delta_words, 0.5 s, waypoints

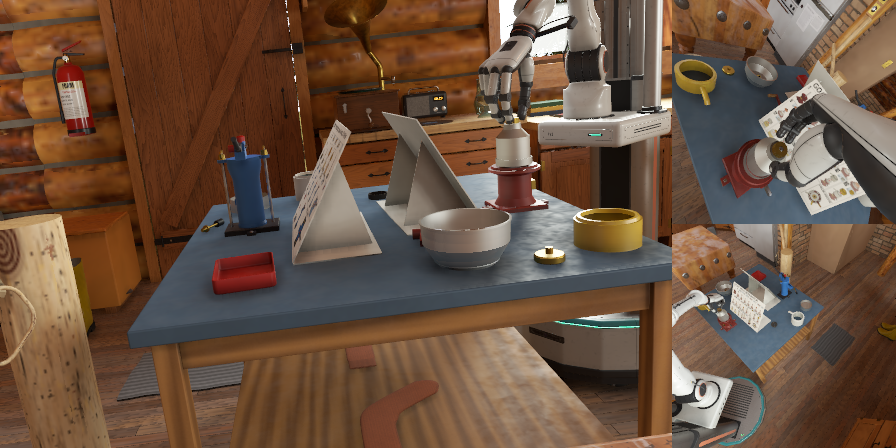R 434 128 1503, 0 100 0, -78 0 -62, 47, tips 20 32 177, 34 100 178, 9 100 178, -14 57 94, -30 55 84. Base. Camera 1097, -3 23 97, 99 11 0

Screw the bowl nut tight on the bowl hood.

R left 1 down 1 away 1 tipnear 1 tipleft 2 close 1t501502500i500501500m500500500r500500500l500500500 B500500500
